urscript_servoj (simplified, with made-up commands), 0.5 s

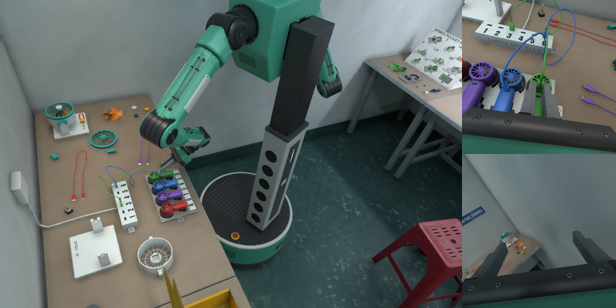R joints -36 4 37 127 104 -61 120, 352 -345 347, 83 55 -7, 51 -80 -30, 110. L joints -10 60 -71 112 -22 -100 -29, 177 473 79, 31 76 -57, 92 -38 -1, 11. Torso joints 846. Base. Camera -608 1101 1126, 42 -59 -69, -76 -64 9
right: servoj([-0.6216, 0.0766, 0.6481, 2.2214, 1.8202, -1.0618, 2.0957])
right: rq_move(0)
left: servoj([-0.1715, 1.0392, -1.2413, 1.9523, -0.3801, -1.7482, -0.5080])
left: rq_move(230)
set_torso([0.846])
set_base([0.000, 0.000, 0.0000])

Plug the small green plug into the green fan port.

left: servoj([-0.1631, 0.9965, -1.2391, 1.9008, -0.3899, -1.7553, -0.5039])
left: rq_move(255)
set_base([0.000, 0.000, -0.0004])
